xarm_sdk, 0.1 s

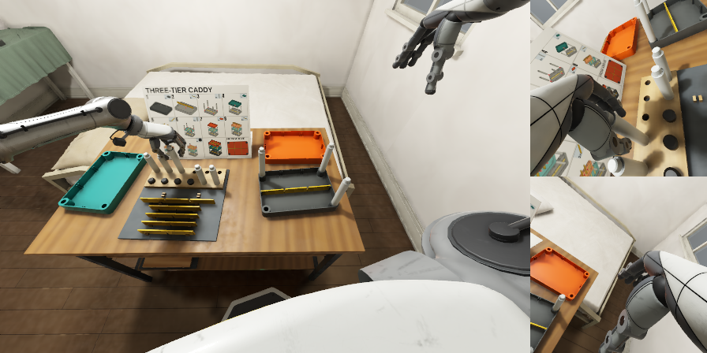R 443 -461 444, 0 0 -100, 95 -30 0, 104, tips 9 -10 133, 25 112 135, 6 113 135, -11 113 131. L 711 157 121, 0 1 -100, -24 97 1, 34, tips 14 -25 134, 26 -76 135, 7 -76 135, -11 -44 71. Base. Head -17 52. Camera 127 -24 629, 59 -18 -79, -30 -95 0
right.set_servo_cartesian([442.8, -460.8, 443.9, 179.9, 0.1, 72.3])
right.set_gripper_position(850)
right.move_thumb(8.8, -10.0, 133.1)
right.move_index(24.9, 112.3, 134.9)
right.move_middle(6.5, 112.7, 135.3)
right.move_ring(-11.4, 113.1, 131.3)
left.set_servo_cartesian([710.8, 156.9, 121.0, 179.5, 0.2, -166.1])
left.set_gripper_position(280)
left.move_thumb(14.4, -25.5, 134.1)
left.move_index(25.5, -75.8, 135.4)
left.move_middle(7.0, -75.8, 135.4)
left.move_ring(-11.1, -43.6, 71.2)
base.move(0.0, 0.0, 0.0)
head.move(-17.3, 51.6)

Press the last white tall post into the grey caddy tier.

right.set_servo_cartesian([443.0, -460.4, 443.6, 179.9, 0.1, 72.4])
right.move_index(24.9, 112.2, 134.9)
right.move_middle(6.5, 112.7, 135.4)
right.move_ring(-11.4, 113.0, 131.4)
left.set_servo_cartesian([710.6, 157.5, 120.6, 179.5, 0.2, -166.1])
left.set_gripper_position(283)
left.move_thumb(14.3, -25.6, 134.1)
left.move_index(26.0, -76.5, 135.4)
left.move_middle(7.1, -76.2, 135.4)
left.move_ring(-11.1, -42.8, 71.2)
